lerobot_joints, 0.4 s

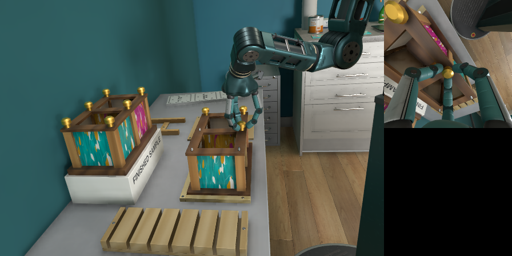R joints -86 7 102 -42 -107 -100, 177 328 155, 0 0 -100, -99 14 0, 24, tips 0 -21 152, 17 10 152, -17 10 152. Torso joints 833. Base. Camera -560 735 525, 86 -30 -40, -37 -92 -11
{"j1.pos": -85.6, "j2.pos": 7.5, "j3.pos": 101.7, "j4.pos": -42.2, "j5.pos": -106.8, "j6.pos": -99.6, "grip.pos": 16, "thumb_x.pos": 0.0, "thumb_y.pos": -20.6, "thumb_z.pos": 152.0, "index_x.pos": 17.0, "index_y.pos": 9.8, "index_z.pos": 151.9, "middle_x.pos": -17.4, "middle_y.pos": 10.1, "middle_z.pos": 151.9, "t1.pos": 832.6, "forward.pos": 0.0, "left.pos": 0.0, "turn_left.pos": 0.0}

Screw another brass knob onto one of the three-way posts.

{"j1.pos": -85.4, "j2.pos": 7.8, "j3.pos": 101.3, "j4.pos": -41.9, "j5.pos": -107.2, "j6.pos": -99.3, "grip.pos": 20, "thumb_x.pos": 0.0, "thumb_y.pos": -23.2, "thumb_z.pos": 152.0, "index_x.pos": 19.4, "index_y.pos": 11.0, "index_z.pos": 151.9, "middle_x.pos": -19.7, "middle_y.pos": 11.2, "middle_z.pos": 151.9, "t1.pos": 832.6, "forward.pos": 0.2, "left.pos": 0.0, "turn_left.pos": 0.0}
